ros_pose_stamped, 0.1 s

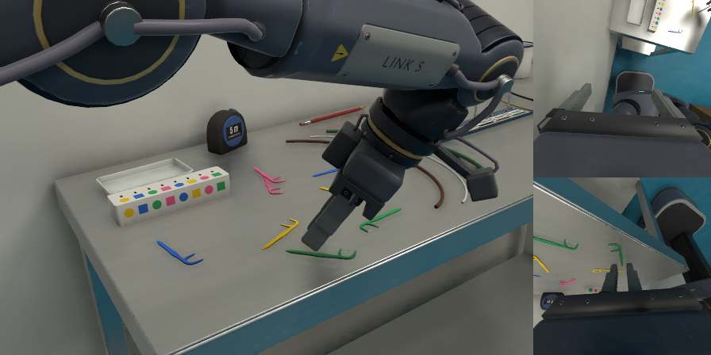R 619 -186 830, -29 49 -82, -86 -52 0, 16. L 289 194 1176, 17 0 -99, 0 -100 0, 110. Camera 289 -514 1089, 58 72 -39, 76 -65 -6
right_pose: {position: {x: 0.6187, y: -0.1864, z: 0.8302}, orientation: {x: -0.831, y: 0.469, z: 0.261, w: 0.148}}
right_gripper: {position: 0.0156}
left_pose: {position: {x: 0.2886, y: 0.1935, z: 1.1764}, orientation: {x: -0.996, y: 0.000, z: -0.086, w: 0.000}}
left_gripper: {position: 0.1100}

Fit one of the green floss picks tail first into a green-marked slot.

right_pose: {position: {x: 0.6184, y: -0.1861, z: 0.8268}, orientation: {x: -0.831, y: 0.469, z: 0.261, w: 0.148}}
